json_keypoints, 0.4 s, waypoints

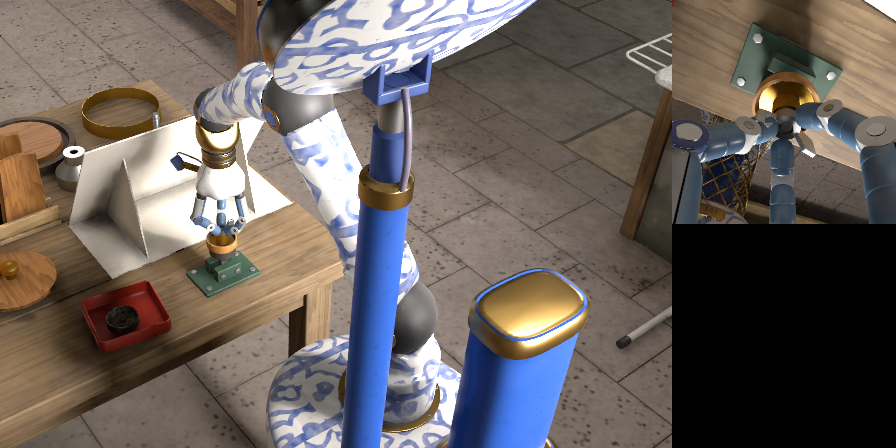R 518 38 921, -2 -1 -100, -2 -100 1, 15, tips 0 -14 142, 20 6 145, -11 5 142. Base. Camera -637 643 1968, 63 -47 -62, -57 -82 4
{"arm": {"points": [520.0, 38.8, 1040.7, 518.3, 55.8, 920.6, 517.7, 20.4, 920.8], "thumb": [0.0, -13.9, 141.7], "index": [20.0, 6.2, 145.5], "middle": [-11.3, 5.0, 141.9]}, "base": [0.0, 0.0, 0.000]}

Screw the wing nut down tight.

{"arm": {"points": [523.3, 39.7, 1053.1, 514.4, 88.3, 932.8, 529.4, -10.9, 933.4], "thumb": [0.0, -49.8, 146.5], "index": [39.9, 23.1, 146.7], "middle": [-40.1, 22.8, 146.7]}, "base": [0.4, 0.0, 0.000]}
